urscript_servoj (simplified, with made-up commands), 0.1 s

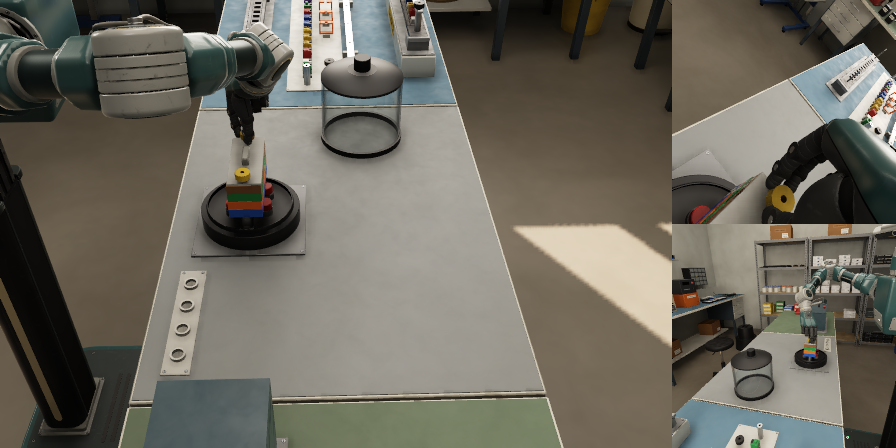R joints 111 34 -120 114 -47 42 121, 390 23 156, 0 -1 -100, -37 93 0, 15, tips 15 29 124, 24 56 125, 6 61 125, -10 43 56, -22 42 51. Torso joints 736. Base. Camera 537 -1034 832, 1 76 -65, 100 -2 0
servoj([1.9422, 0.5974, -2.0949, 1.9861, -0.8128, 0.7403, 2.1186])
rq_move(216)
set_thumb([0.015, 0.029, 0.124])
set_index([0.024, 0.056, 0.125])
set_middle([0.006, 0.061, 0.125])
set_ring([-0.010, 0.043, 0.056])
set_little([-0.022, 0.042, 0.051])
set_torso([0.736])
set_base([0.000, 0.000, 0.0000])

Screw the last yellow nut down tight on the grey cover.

servoj([2.0163, 0.6037, -2.1810, 2.0560, -0.8740, 0.5773, 2.3183])
rq_move(253)
set_thumb([0.017, 0.044, 0.120])
set_index([0.022, 0.048, 0.122])
set_middle([0.006, 0.054, 0.122])
